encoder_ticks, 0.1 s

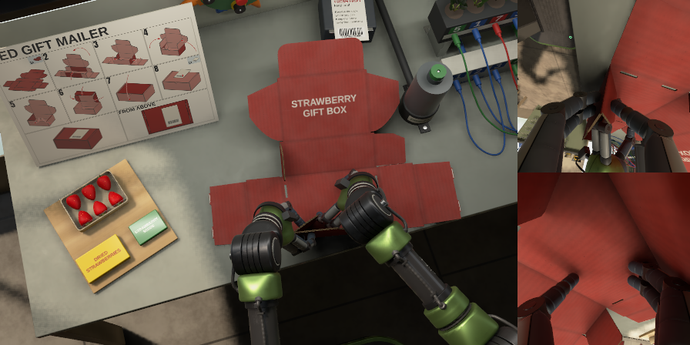R joints -26 2 96 -31 -71 -100, 528 -38 822, 19 25 -95, -72 69 4, 69, tips 0 -44 146, 12 42 146, -12 41 147. L joints -9 -5 107 18 -62 -158, 477 51 859, -7 -52 -85, 99 3 -10, 14, tips 0 17 144, 12 -12 144, -12 -17 146. Torso joints 658. Base. Camera 231 211 2168, 29 -8 -95, -27 -96 0
1750,2073,3137,1690,1242,910,69,0,-44,146,12,42,146,-12,41,147,1941,1992,3264,2256,1347,245,14,0,17,144,12,-12,144,-12,-17,146,658,0,0,2048

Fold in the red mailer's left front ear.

1749,2077,3117,1688,1245,925,69,0,-45,146,12,40,147,-12,43,146,1937,1979,3271,2237,1372,274,17,0,18,144,12,-13,144,-12,-18,146,657,0,0,2048
